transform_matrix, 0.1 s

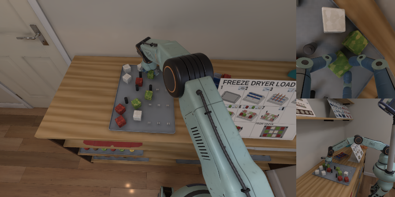R 681 305 55, 37 -6 -93, 29 -94 18, 32, tips 0 -29 146, 13 8 142, -21 18 145. Base. Camera 39 221 698, 55 9 -83, 16 -99 0
matrix: 0.883 0.286 0.372 0.681 0.331 -0.942 -0.062 0.305 0.332 0.178 -0.926 0.055; gripper: 0.032; thumb: 0.000 -0.029 0.146; index: 0.013 0.008 0.142; middle: -0.021 0.018 0.145
base: 0.000 0.000 0.000

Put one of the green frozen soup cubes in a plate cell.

matrix: 0.883 0.286 0.372 0.681 0.331 -0.942 -0.062 0.305 0.332 0.178 -0.926 0.062; gripper: 0.000; thumb: 0.000 -0.006 0.136; index: -0.002 -0.001 0.132; middle: 0.002 -0.003 0.131
